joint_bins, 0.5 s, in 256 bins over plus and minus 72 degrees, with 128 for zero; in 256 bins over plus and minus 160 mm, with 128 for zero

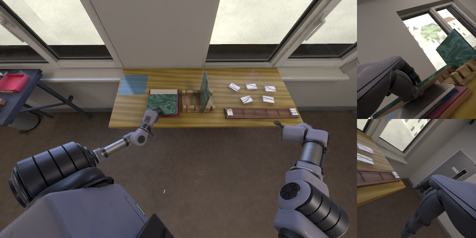R joints 70 3 8 137 33 -136, 806 -288 150, 24 -27 -93, 88 -34 32, 96, tips 15 -12 123, 26 105 124, 5 106 125, -16 106 122, -40 102 103. L joints -33 28 99 -108 -33 142, 396 383 106, 76 22 -61, -57 -23 -79, 7, tips 16 -32 125, 21 -53 124, 5 -53 124, -12 -43 55, -28 -40 51. Torso joints 526. Base. Camera 204 41 797, 31 29 -91, 68 -73 0

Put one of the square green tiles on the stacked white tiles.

128 128 129 128 128 128 255 128 128 128 128 128 128 128 128 128 128 128 128 128 128 128 132 123 117 111 129 135 0 124 161 144 129 115 134 128 112 137 128 128 128 128 128 128 128 128 128 128
